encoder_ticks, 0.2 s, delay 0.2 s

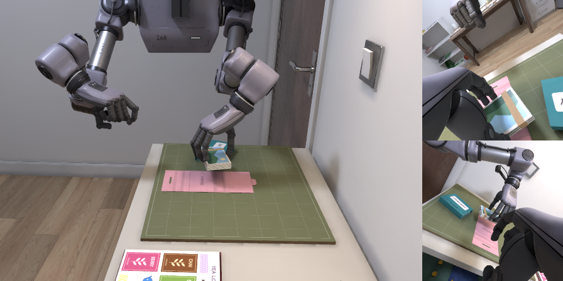R joints 33 15 104 67 -104 -40, 550 -191 127, 8 24 -97, 30 92 26, 25, tips 15 19 109, 23 74 110, 5 44 74, -11 40 66, -27 37 59. L joints 52 -13 65 29 -107 -66, 619 50 78, -1 1 -100, -4 100 1, 58, tips 16 -9 125, 24 -82 126, 5 -82 125, -14 -80 121, -34 -77 110. Torso joints 512. Base. Camera 1534 -102 512, -91 14 -40, 14 99 3
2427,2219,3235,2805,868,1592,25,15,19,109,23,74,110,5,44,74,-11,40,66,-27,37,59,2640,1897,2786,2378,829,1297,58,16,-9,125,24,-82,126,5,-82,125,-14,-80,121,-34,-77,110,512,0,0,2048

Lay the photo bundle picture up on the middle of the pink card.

2427,2220,3234,2806,869,1593,25,15,20,108,23,74,110,5,44,74,-11,40,66,-27,38,59,2758,1879,2505,2389,932,1157,43,15,-21,124,23,-76,125,5,-76,124,-14,-79,121,-35,-77,110,512,0,0,2048
